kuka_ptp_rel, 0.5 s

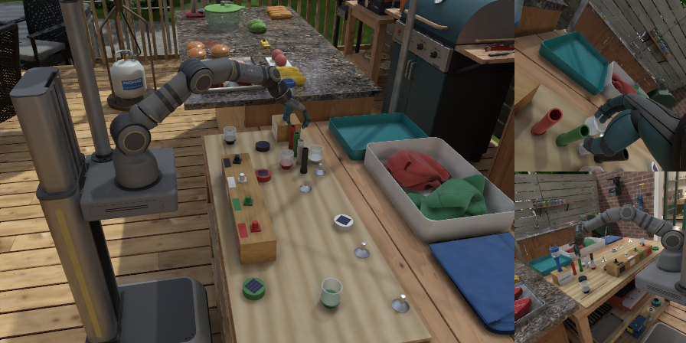R joints -17 51 16 61 -49 49 66, 638 204 148, -1 -2 -100, 96 -28 0, 36, tips 13 16 104, 20 65 105, 5 65 105. Torso joints 532. Base. Camera 220 -1162 872, 16 82 -55, 98 -19 0

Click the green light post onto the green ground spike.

PTP_REL {A1 0.18, A2 0.57, A3 -0.03, A4 -0.24, A5 0.11, A6 -0.60, A7 -0.32}
GRIP(33.7)
SET_thumb({thumb_x 0.0, thumb_y 2.3, thumb_z 0.0})
SET_index({index_x 0.0, index_y -1.9, index_z 0.0})
SET_middle({middle_x 0.0, middle_y -2.1, middle_z 0.0})
